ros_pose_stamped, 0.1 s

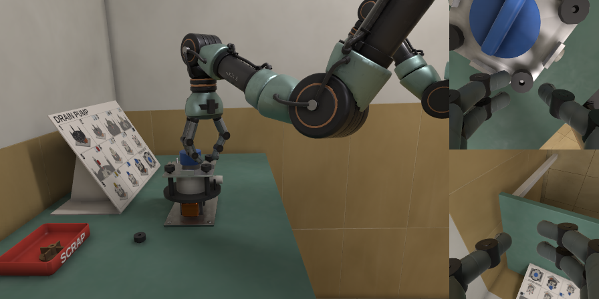R 506 -232 311, 54 0 -84, -68 58 -44, 24, tips 0 -21 145, 12 20 146, -12 20 146. L 526 297 165, 1 0 -100, -26 -97 0, 27, tips 0 23 146, 12 -21 147, -12 -21 146. Base. Camera -8 730 349, 71 -66 -24, -68 -73 -3
right_pose: {position: {x: 0.5058, y: -0.2323, z: 0.3114}, orientation: {x: -0.437, y: 0.854, z: -0.130, w: 0.250}}
right_gripper: {position: 0.0238}
right_thumb: {thumb_x: 0.0000, thumb_y: -0.0209, thumb_z: 0.1455}
right_index: {index_x: 0.0115, index_y: 0.0203, index_z: 0.1463}
right_middle: {middle_x: -0.0115, middle_y: 0.0197, middle_z: 0.1463}
left_pose: {position: {x: 0.5260, y: 0.2966, z: 0.1649}, orientation: {x: -0.991, y: 0.131, z: -0.005, w: 0.000}}
left_gripper: {position: 0.0267}
left_thumb: {thumb_x: 0.0000, thumb_y: 0.0226, thumb_z: 0.1455}
left_index: {index_x: 0.0115, index_y: -0.0211, index_z: 0.1468}
left_middle: {middle_x: -0.0115, middle_y: -0.0212, middle_z: 0.1465}
base: {forward: 0.0000, left: 0.0000, turn_left: 0.000}

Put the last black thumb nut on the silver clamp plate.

right_pose: {position: {x: 0.5058, y: -0.2324, z: 0.3113}, orientation: {x: -0.437, y: 0.854, z: -0.130, w: 0.250}}
right_thumb: {thumb_x: 0.0000, thumb_y: -0.0216, thumb_z: 0.1453}
right_index: {index_x: 0.0115, index_y: 0.0206, index_z: 0.1462}
right_middle: {middle_x: -0.0115, middle_y: 0.0201, middle_z: 0.1464}
left_pose: {position: {x: 0.5292, y: 0.3166, z: 0.1777}, orientation: {x: -0.992, y: 0.126, z: -0.029, w: -0.003}}
left_gripper: {position: 0.0268}
left_thumb: {thumb_x: 0.0000, thumb_y: 0.0222, thumb_z: 0.1455}
left_index: {index_x: 0.0115, index_y: -0.0209, index_z: 0.1467}
left_middle: {middle_x: -0.0115, middle_y: -0.0213, middle_z: 0.1469}
base: {forward: 0.0002, left: 0.0000, turn_left: 0.000}
